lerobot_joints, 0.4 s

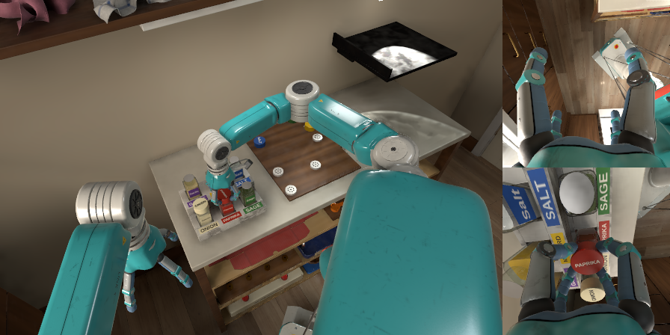R joints 77 54 -70 98 -93 88 154, 483 -218 871, 0 -1 -100, 8 100 -1, 39, tips 0 -25 122, 27 0 122, 0 28 122, -25 0 122. L joints 111 50 -76 93 -65 97 -22, 445 126 1088, 0 0 -100, 0 -100 0, 126, tips 0 73 123, 73 0 123, 0 -73 123, -73 0 123. Torso joints 382. Base. Camera 153 285 1659, 28 -60 -75, -93 -36 -5
{"right_j1.pos": 76.6, "right_j2.pos": 53.7, "right_j3.pos": -69.6, "right_j4.pos": 98.2, "right_j5.pos": -92.9, "right_j6.pos": 87.8, "right_j7.pos": 154.2, "right_grip.pos": 31, "right_thumb_x.pos": 0.0, "right_thumb_y.pos": -25.2, "right_thumb_z.pos": 122.1, "right_index_x.pos": 27.2, "right_index_y.pos": 0.0, "right_index_z.pos": 122.4, "right_middle_x.pos": 0.0, "right_middle_y.pos": 27.5, "right_middle_z.pos": 122.4, "right_ring_x.pos": -25.5, "right_ring_y.pos": 0.0, "right_ring_z.pos": 122.5, "left_j1.pos": 111.0, "left_j2.pos": 49.8, "left_j3.pos": -76.0, "left_j4.pos": 92.7, "left_j5.pos": -65.2, "left_j6.pos": 96.6, "left_j7.pos": -21.8, "left_grip.pos": 100, "left_thumb_x.pos": 0.0, "left_thumb_y.pos": 72.7, "left_thumb_z.pos": 123.1, "left_index_x.pos": 72.8, "left_index_y.pos": 0.0, "left_index_z.pos": 123.1, "left_middle_x.pos": 0.0, "left_middle_y.pos": -72.8, "left_middle_z.pos": 123.1, "left_ring_x.pos": -72.8, "left_ring_y.pos": 0.0, "left_ring_z.pos": 123.1, "t1.pos": 382.4, "forward.pos": 0.0, "left.pos": 0.0, "turn_left.pos": 0.0}

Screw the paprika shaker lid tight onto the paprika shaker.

{"right_j1.pos": 76.0, "right_j2.pos": 53.4, "right_j3.pos": -68.8, "right_j4.pos": 98.0, "right_j5.pos": -93.2, "right_j6.pos": 88.6, "right_j7.pos": 149.7, "right_grip.pos": 3, "right_thumb_x.pos": 0.0, "right_thumb_y.pos": -16.1, "right_thumb_z.pos": 118.0, "right_index_x.pos": 12.1, "right_index_y.pos": 0.0, "right_index_z.pos": 116.4, "right_middle_x.pos": -1.0, "right_middle_y.pos": 12.6, "right_middle_z.pos": 116.5, "right_ring_x.pos": -10.5, "right_ring_y.pos": 0.0, "right_ring_z.pos": 116.5, "left_j1.pos": 110.9, "left_j2.pos": 49.8, "left_j3.pos": -76.0, "left_j4.pos": 92.7, "left_j5.pos": -65.2, "left_j6.pos": 96.5, "left_j7.pos": -21.8, "left_grip.pos": 100, "left_thumb_x.pos": 0.0, "left_thumb_y.pos": 72.7, "left_thumb_z.pos": 123.1, "left_index_x.pos": 72.8, "left_index_y.pos": 0.0, "left_index_z.pos": 123.1, "left_middle_x.pos": 0.0, "left_middle_y.pos": -72.8, "left_middle_z.pos": 123.1, "left_ring_x.pos": -72.8, "left_ring_y.pos": 0.0, "left_ring_z.pos": 123.1, "t1.pos": 383.4, "forward.pos": 0.1, "left.pos": 0.0, "turn_left.pos": 0.0}
